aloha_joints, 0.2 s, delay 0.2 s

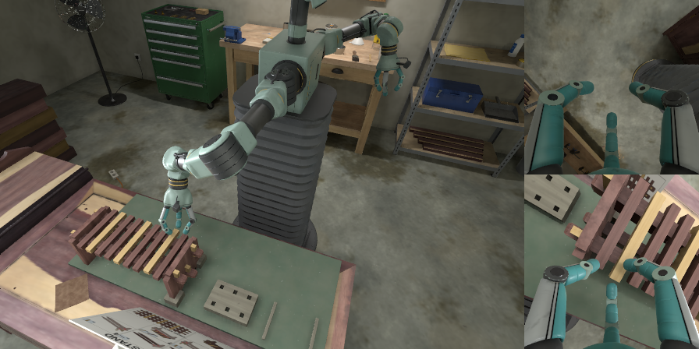R joints 97 89 119 116 -26 -92 -12, -171 -589 175, 9 -42 -90, -100 -4 -8, 41, tips 0 -29 146, 25 14 147, -25 14 146. L joints 101 59 -81 138 -123 113 -56, 385 239 424, 26 -5 -97, -14 -99 2, 59, tips 0 37 146, 33 -19 147, -33 -19 147. Torso joints 484. Base. Camera 293 -1054 969, -25 70 -67, 93 36 3
[1.765, 1.038, -1.413, 2.402, -2.154, 1.970, -0.985, 0.42, 0.000, 0.037, 0.146, 0.033, -0.019, 0.147, -0.033, -0.019, 0.147, 1.691, 1.557, 2.074, 2.027, -0.460, -1.601, -0.207, 0.29, 0.000, -0.029, 0.146, 0.025, 0.014, 0.147, -0.025, 0.014, 0.146, 0.484, 0.000, 0.000, 0.000]

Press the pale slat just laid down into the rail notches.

[1.764, 1.038, -1.413, 2.399, -2.155, 1.970, -0.986, 0.42, 0.000, 0.038, 0.146, 0.033, -0.019, 0.147, -0.033, -0.019, 0.147, 1.706, 1.558, 2.085, 1.979, -0.473, -1.541, -0.206, 0.29, 0.000, -0.029, 0.146, 0.025, 0.014, 0.147, -0.025, 0.014, 0.146, 0.484, 0.000, 0.000, 0.000]
